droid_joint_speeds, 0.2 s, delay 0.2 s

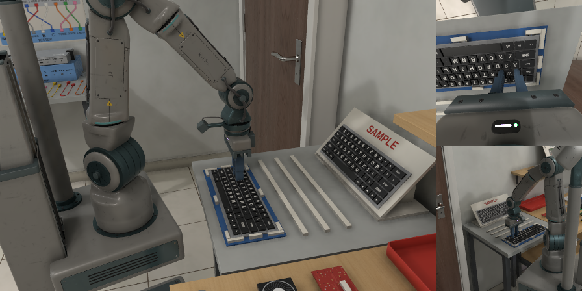R joints 50 3 40 138 -3 40 -172, 363 -55 25, 0 0 -100, 25 97 0, 22. Torso joints 346. Base. Camera -25 -799 518, 37 82 -44, 90 -43 -5

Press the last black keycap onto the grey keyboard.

[0.00, 0.00, 0.00, 0.00, 0.00, 0.00, 0.00, 0.93, 0.000, 0.000, 0.000, 0.00]
